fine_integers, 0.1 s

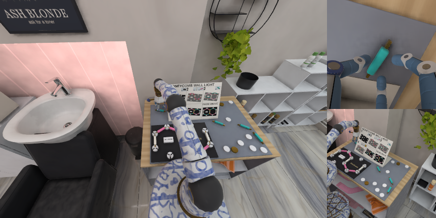R 684 132 50, 0 0 -100, 96 -27 0, 41, tips 0 -28 146, 24 14 147, -25 15 147. Base. Head -4 47. Camera 19 146 749, 68 -5 -73, -7 -100 0
68362,13160,4959,25022,18932,31,4086,0,-2813,14627,2438,1410,14670,-2510,1451,14671,0,0,0,-711,8235

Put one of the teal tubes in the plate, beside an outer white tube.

68231,12575,4129,25019,18939,32,4053,0,-2794,14621,2431,1400,14675,-2436,1406,14652,1,9,0,-733,8228
